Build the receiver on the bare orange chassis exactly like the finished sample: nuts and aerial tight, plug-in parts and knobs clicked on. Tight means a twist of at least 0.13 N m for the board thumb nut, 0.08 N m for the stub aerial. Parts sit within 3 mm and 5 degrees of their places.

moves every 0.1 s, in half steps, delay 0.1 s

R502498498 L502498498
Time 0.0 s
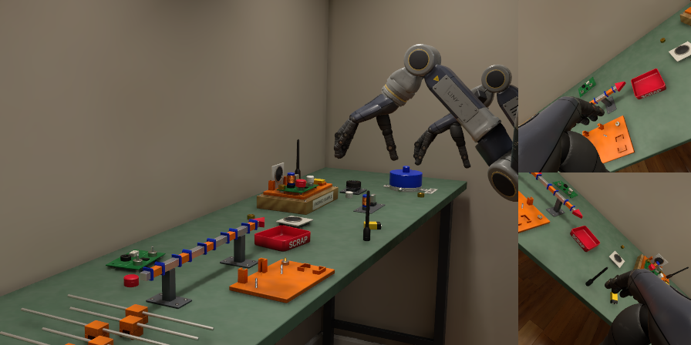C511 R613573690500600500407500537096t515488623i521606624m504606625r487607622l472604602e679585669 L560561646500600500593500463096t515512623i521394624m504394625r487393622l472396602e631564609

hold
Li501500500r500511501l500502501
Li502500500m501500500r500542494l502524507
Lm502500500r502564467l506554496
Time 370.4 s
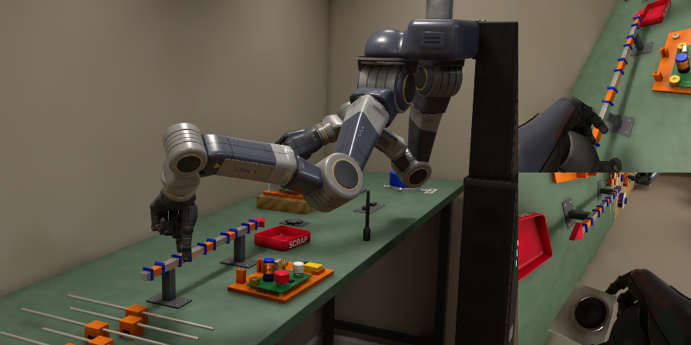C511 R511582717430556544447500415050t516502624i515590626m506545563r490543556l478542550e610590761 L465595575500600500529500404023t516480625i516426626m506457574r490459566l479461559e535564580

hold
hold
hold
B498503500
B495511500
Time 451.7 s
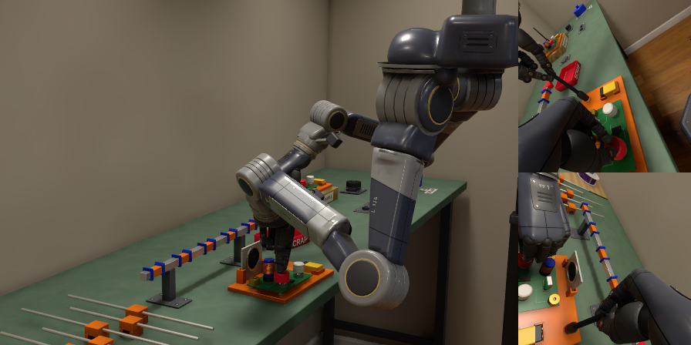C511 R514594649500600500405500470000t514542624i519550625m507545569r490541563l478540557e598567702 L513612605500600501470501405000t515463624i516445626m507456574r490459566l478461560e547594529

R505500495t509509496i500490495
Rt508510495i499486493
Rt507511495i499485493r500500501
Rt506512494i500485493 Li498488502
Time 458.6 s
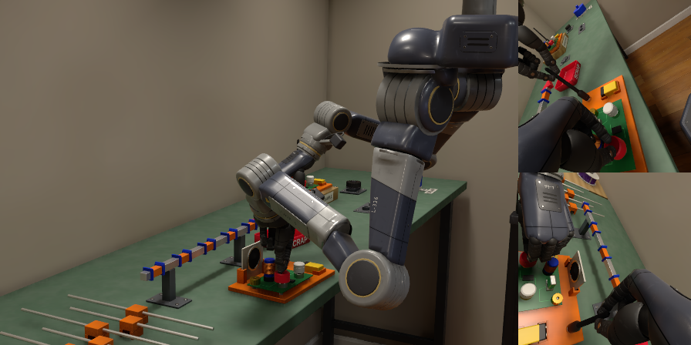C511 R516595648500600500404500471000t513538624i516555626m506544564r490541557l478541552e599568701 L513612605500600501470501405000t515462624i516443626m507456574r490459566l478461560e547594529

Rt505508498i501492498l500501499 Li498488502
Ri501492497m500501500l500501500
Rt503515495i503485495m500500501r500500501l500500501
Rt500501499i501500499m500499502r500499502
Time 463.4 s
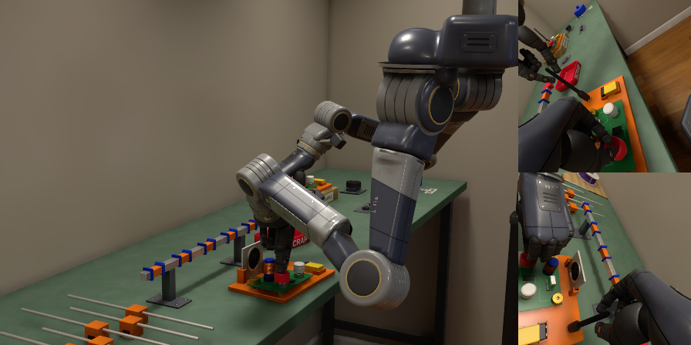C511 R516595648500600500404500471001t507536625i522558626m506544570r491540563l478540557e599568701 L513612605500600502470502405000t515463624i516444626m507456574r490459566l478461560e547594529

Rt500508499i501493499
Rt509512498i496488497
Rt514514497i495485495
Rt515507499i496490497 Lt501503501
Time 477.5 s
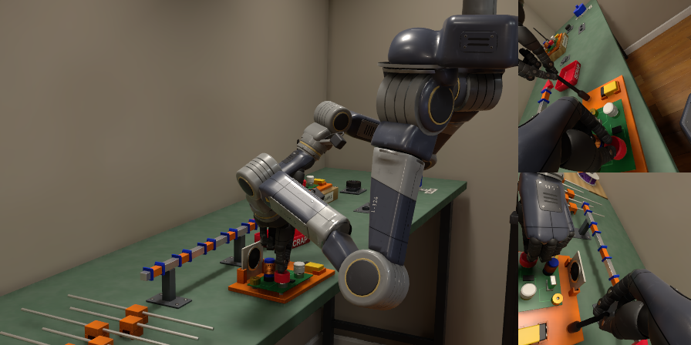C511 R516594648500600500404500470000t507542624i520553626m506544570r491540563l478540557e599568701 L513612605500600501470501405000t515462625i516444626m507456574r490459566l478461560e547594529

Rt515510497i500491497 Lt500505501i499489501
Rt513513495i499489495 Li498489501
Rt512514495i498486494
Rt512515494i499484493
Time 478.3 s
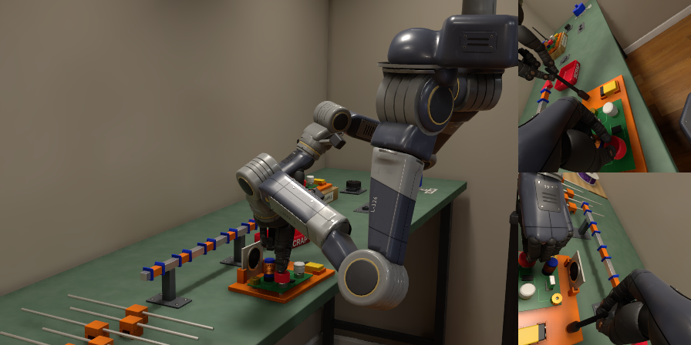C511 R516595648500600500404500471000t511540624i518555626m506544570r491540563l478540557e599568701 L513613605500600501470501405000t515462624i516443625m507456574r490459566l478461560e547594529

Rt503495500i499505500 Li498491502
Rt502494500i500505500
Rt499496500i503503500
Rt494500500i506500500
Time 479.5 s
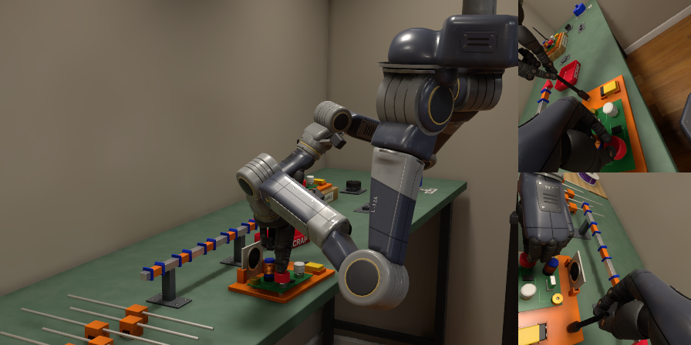C511 R516594648500600500404500471000t509542625i522553626m506544570r491540563l478540557e599568701 L513613605500600501470501404000t515463624i516443625m507456574r490459566l478461560e547594529

Rt513510497 Li499492503
Rt512511496i498489495
Rt512512496i498488495
Rt512513495
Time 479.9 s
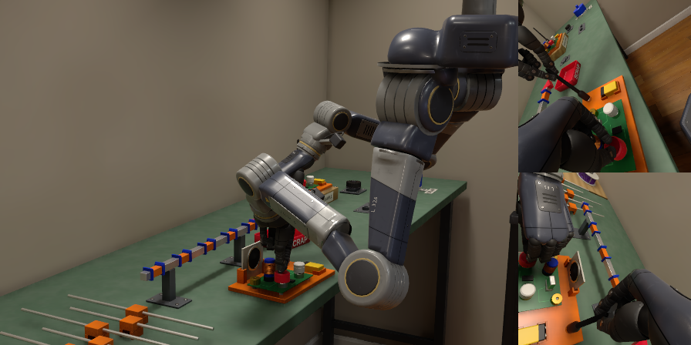C511 R516594648500600500404500471000t510540624i520554626m506544570r491540563l478540557e599568701 L513612605500600501470501405000t515464624i516445626m507456574r490459566l478461560e547594529

Rt512514495 Lt499503501i498489502
hold
Rt507517494i501483493
Rt503510497i501490496 Li498489502
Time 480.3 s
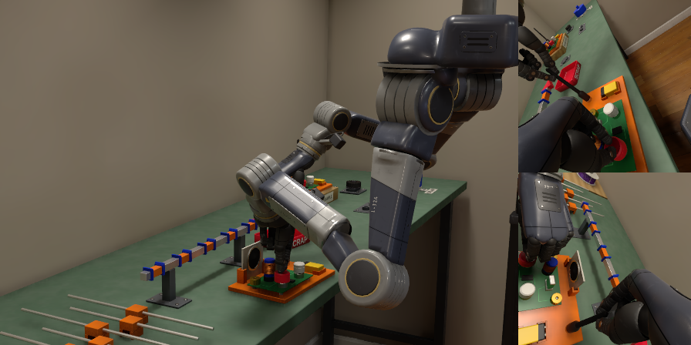C511 R516595648500600500404500471000t512540624i518555626m506544570r491540563l478540557e599568701 L513612605500600501470501405000t515463624i516445626m507456574r490459566l478461560e547594529

Rt499499499i503500499 Li498488502
Rt498495500i505504500 Lt499503501i498488501
Rt499495500i502504500
Rt501495500i499503500
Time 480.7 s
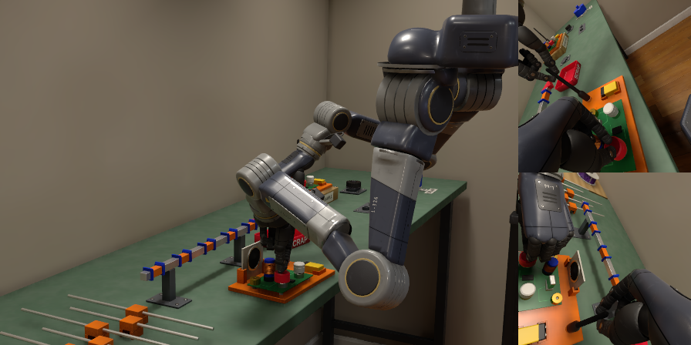C511 R516595648500600500404500471000t509537624i520557626m506544570r491540563l478540557e599568701 L513612605500600501470501404000t515463624i516443625m507456574r490459566l478461560e547594529

Rt503497500i497502500
Rt504498500i497501500
Rt500501500i501500500
Rt501500500i499500500m500499503r500500502l500500501 Li499492502
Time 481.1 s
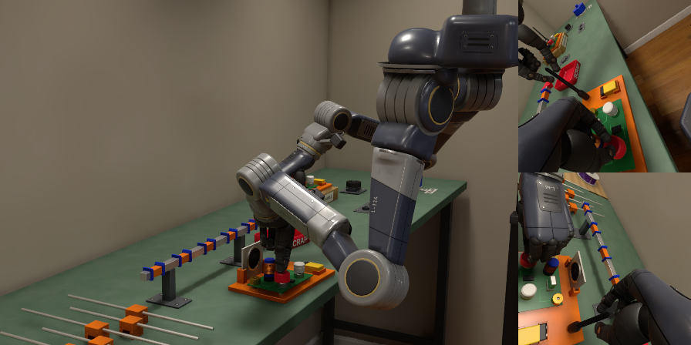C511 R516594648500600500404500471004t512534624i518560626m506544570r491540563l478540557e599568701 L513613605500600501470501404000t515462624i516442625m507456574r490459566l478461560e547594529

Rt503500500i498500499m500499504l501499503
Rt503502500i497497499r499500503
Rt502505500i499494500
Ri500496500 Lt499505501
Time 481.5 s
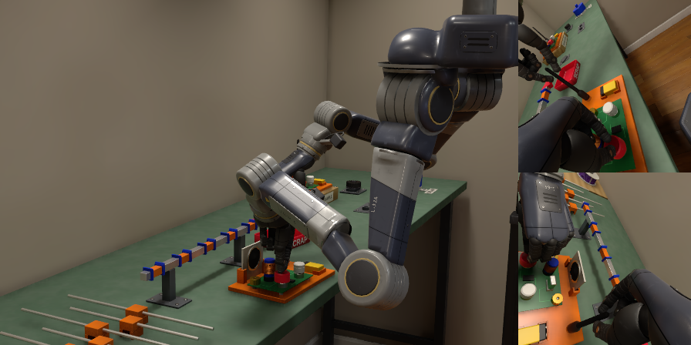C511 R516594648500600500404500471000t515536624i516558626m506543574r490540566l479539559e599568701 L513613605500600501470501404000t515462624i516442625m507456574r490459566l478461560e547594529

Rt500504500i500495500 Li498493502
Rt501504499i501495498r500500499
Rt502511496i502488495m500500497r500500497l500500498
Rt502517493i503483492 Li498493503
Rm500500497r500500497l501500497
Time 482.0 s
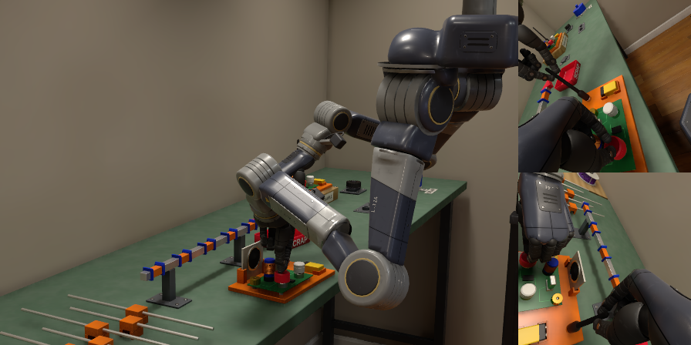C511 R516595648500600500404500471000t515538624i516555625m506543572r490540564l479539558e599568701 L513612605500600501470501404000t515463624i516444625m507456574r490459566l478461560e547594529

Rt502517494i503483494m500500497r500500497
Rm500500497l501501498 Li498490502
Ri503483493m500500497r500500497l500500498 Li498489502
Rm500500497l500500498 Li498487501
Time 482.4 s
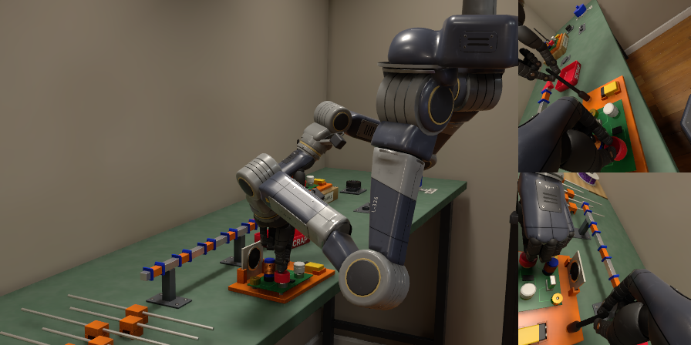C511 R516594648500600500404500471000t515538624i516555626m506544569r490540561l479540555e599568701 L513612605500600502470502404000t515463624i516446626m507456574r490459566l478461560e547594529

Rm500500497r500501497l500500498 Li498487501
Lt500503501i498485501
Rm500500497r500501497l500501498 Li498484501
Li498483500
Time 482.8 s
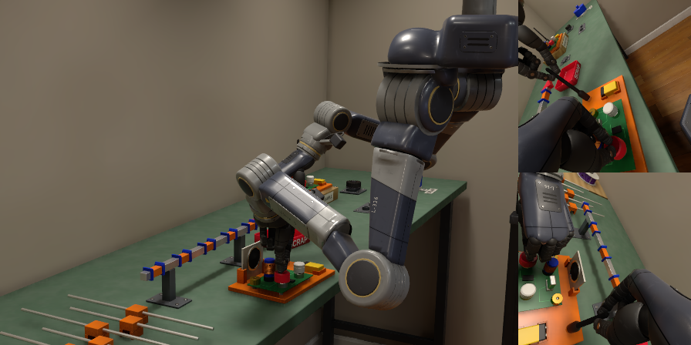C511 R516595648500600500404500471000t515538624i516555625m506544566r490541558l478540553e599568701 L513613605500600501470501404000t515462624i516446626m507456574r490459566l478461560e547594529

hold
Rm500501498r500501499l500501498 Li498482499
Lt499503501i498487500
L500524500498500500500i501507500
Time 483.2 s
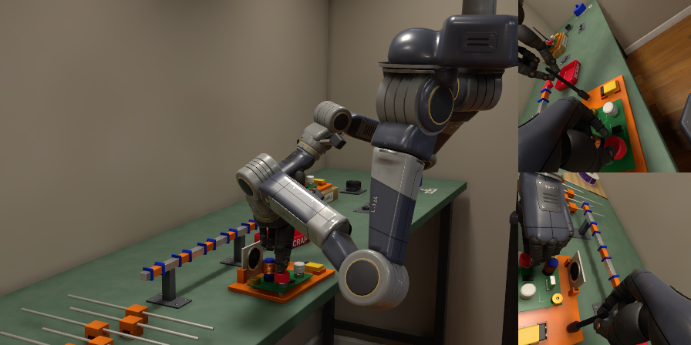C511 R516595648500600500404500471000t515538624i516555625m506545563r490541557l478541551e599568701 L513613605500600501470500404004t515462624i514429626m507456574r490459566l478461560e547593529

Rr500502499 Li501513500
Lt499504502i501513500
hold
Rt503519493i503482493 Li501506499
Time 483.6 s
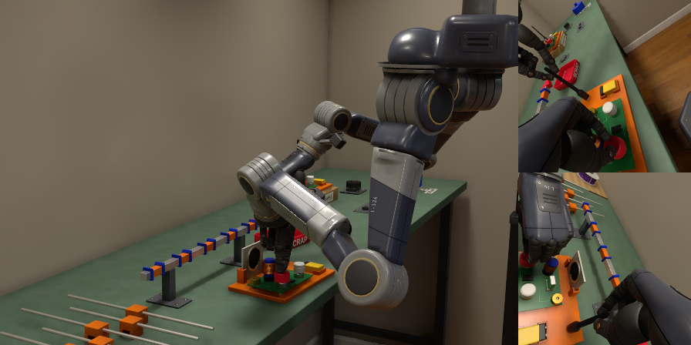C511 R516595648500600500404500471000t515538624i516555625m506545563r490543556l478542551e599568701 L513613605499600500470500404000t515462624i515440626m507456574r490459566l478461560e547593529

Rt501506498i501494498m500500501r500499501l500500501
Rt500495500i501505500m500500502r500499502l500499502 Li501506499
Rt498495500i502504500m500500503r500499503 Li501506498
Rt495497500i505502500m500500503l501499502 Li501506498
Rt491502500i507498500r500500502l501500502 Li501507498
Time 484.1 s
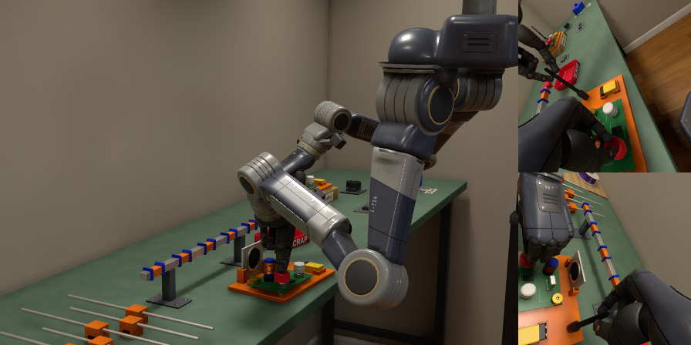C511 R516595648500600500404500471003t514534624i518559625m506545565r490542558l478541552e599568701 L513612605499600500470500404000t515463625i516441626m507456574r490459566l478461560e547593529

Rt491505500i507496500m500500502r500500502
Rt495506500i504494500 Lt500503500i501507498
Rt504509499i499491498m500500502l500500501
Rt512514497i496486495r500500501 Lt500502500
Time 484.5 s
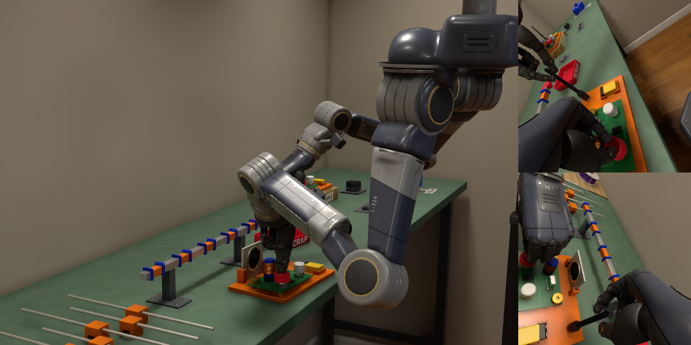C511 R516595648500600500404500471000t505538624i525555626m506545567r490542560l479541554e599568701 L513612606499600500470500404000t515464625i516442626m507456574r490459566l478461560e547594529

Rt514515496i495484493 Li501507498
Rt514508498i496489496
Rt513508498l500500501 Lt500500501
Rt513510497i496488495 Li501507497
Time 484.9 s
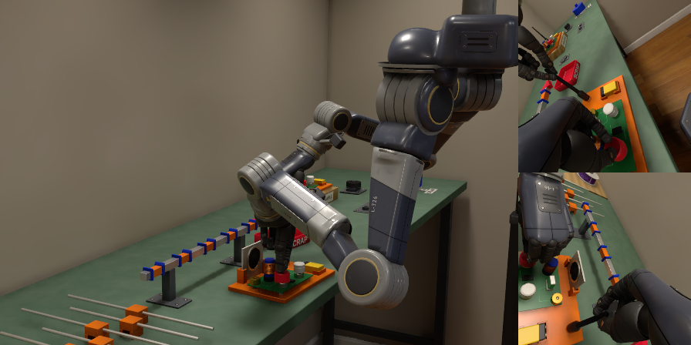C511 R516595648500600500404500471000t509542624i522553626m506545569r490542561l478541555e599568701 L513612606499600500470500405000t515464624i516443626m507456574r490459566l478461560e547594529

Rt513512496i497486494m500500501r500499501 Lt500499500
Rt513513494i498485493
Rt513515494
Rt512516493i501484493
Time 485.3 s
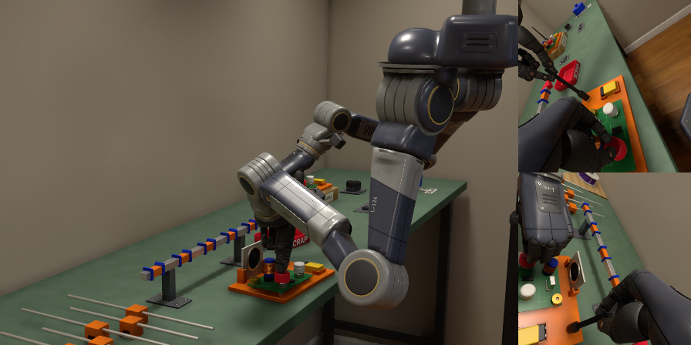C511 R516595648500600500404500471000t509540624i518554626m506545569r490541562l478541556e599568701 L513612606499600500470500404000t515464624i516443625m507456574r490459566l478461560e547594529

Lt500499500i501507498
Lt500498500
Rt502494501i500503500 Li501507498
Rt501491501i499507500 Lt501497500
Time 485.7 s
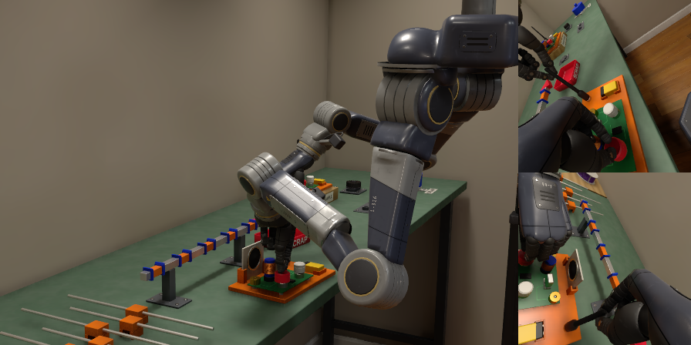C511 R516595649500600501404500471000t515542623i517552625m506545569r490541562l478541556e599568702 L513612606499600500470500405000t515465624i516444625m507456574r490459566l478461560e547594529

Rt500491501 Lt501496500
Rt497495500i503504500
Rt493501500i507500500 Li501507498
Rt490504500i509497500
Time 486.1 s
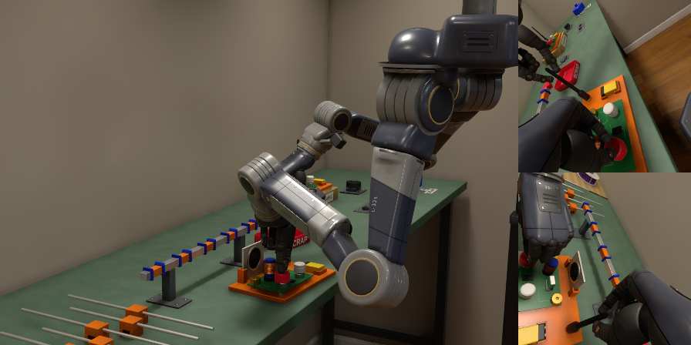C511 R516594648500600500404500471004t513533624i518559625m506545570r490541562l478541556e599568701 L513612605499600500470500404000t515463625i516443625m507456574r490459566l478461560e547594529

Rt493506500i507495500
Rt500508499i501493499 Lt501497499i501508498
Rt509512498i496488497
Rt513515497i494484495 Lt501496499
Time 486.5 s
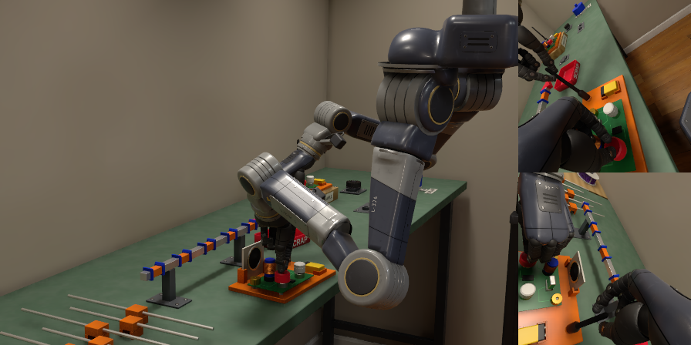C511 R516595648500600500404500471000t506540624i525553625m506545570r490541562l478541556e599568701 L513612606499600500470500405000t515464625i516444626m507456574r490459566l478461560e547594529

Rt514509499i496489497
Rt514508498i498490496
Rt514510497i499491496
Rt513512496i498489495
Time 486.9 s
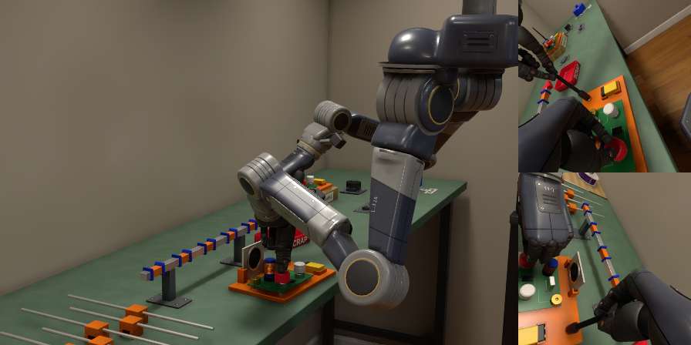C511 R516594648500600500404500471000t509541625i521552626m506545570r490541562l478541556e599567701 L513612606500600501470501405000t515464625i516444626m507456574r490459566l478461560e547594529

Rt512513495i498487494 Lt502495499
Rt511513494i499485493 Lt502494499
Rt510514494
Rt508513494
